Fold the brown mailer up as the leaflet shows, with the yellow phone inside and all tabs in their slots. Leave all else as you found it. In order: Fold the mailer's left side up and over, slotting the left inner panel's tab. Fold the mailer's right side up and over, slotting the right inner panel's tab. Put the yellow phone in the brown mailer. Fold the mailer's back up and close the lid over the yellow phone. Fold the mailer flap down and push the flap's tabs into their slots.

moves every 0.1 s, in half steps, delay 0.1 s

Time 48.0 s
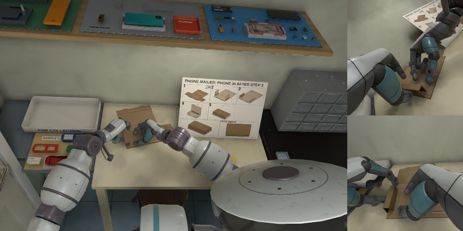C549 R487775445429570492487498599022t521530653i522589655m509554593e628760366 L474770445525586544458550425023t522472653i522412655m508446593e417748296

R494514489493500497500 L487488490508492497500t500494499i500507499m500500498
R490514487494502498500 L482482491508500497500t500497500i500503500m500500501
R487512484494504498500 L479484488508504495500t500496499i501505499m500500499
R483512478494506498500i498498499 L478484485508506497500t500492498i501509498m500500497
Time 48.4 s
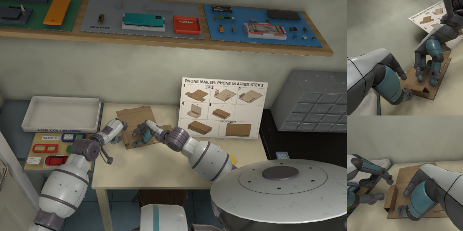C549 R486775444429570491488500599018t521530653i523581654m509554593e627760366 L471766443525583549462555425017t522468653i523416655m509446592e418750290

R478512474496506499500i498499500 L479484483505508498500t500502500i500499500m500500501
R472512472496506499500i497500500e476514484 L477484482503508497500t500499500i500502500m500500501
R472512472496508499500i497501500e474516484 L479486483501508498500t499504501i499495501m500500502
R473512470497508497500i497502500e471518480 L481490484500508500500
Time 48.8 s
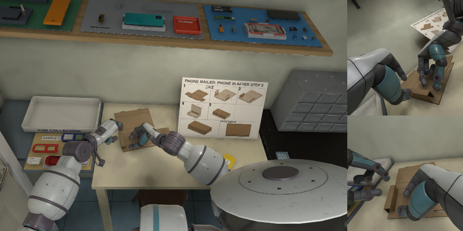C549 R483775439429570494492501600018t521530653i523581654m509554593e623763363 L466762440529581551460559430013t522466652i523420654m509446592e412743286

R473512470499508497500i497503500e470520478 L481492484500510500500
R476512473498508499500i497503500 L482494485500508500500t500501501
R478512479496506499500i497503501 L488496487498506499500
R483512483496504499500 L494498493498504499500
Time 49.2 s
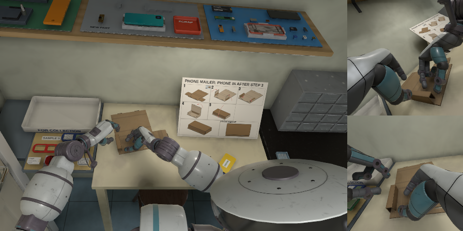C549 R478775435429570499499500600018t522531653i523585654m509554593e618767358 L463760436531581550456559432016t521468653i523417655m509446592e410740283

R487514489t500498501i497502501 L495502496500504500500
R492514493496502499500i497501500
hold
hold
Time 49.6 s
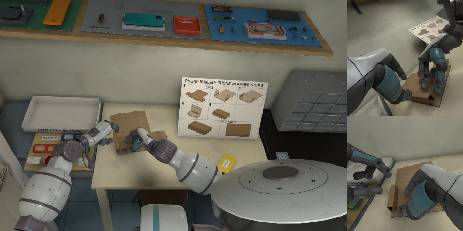C549 R477775433429570500501501600018t522532653i522586655m509554593e615768357 L462760435533581549454559433016t521468653i523417655m509446592e410741282

Rt499496501
Rt499495500
hold
Rt499494500 L498502499
hold
Ri497501499
Rt499494501
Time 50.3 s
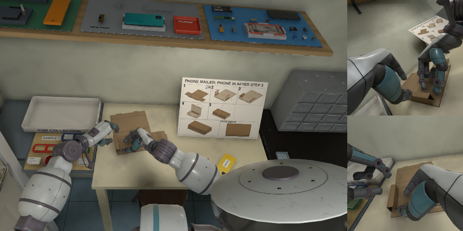C549 R477775433429570500501500600019t522531653i522586655m509554593e615768357 L462760435533581549454559433016t521468653i523417655m509446592e410741282

hold
R495512496
R501502498
R504488500
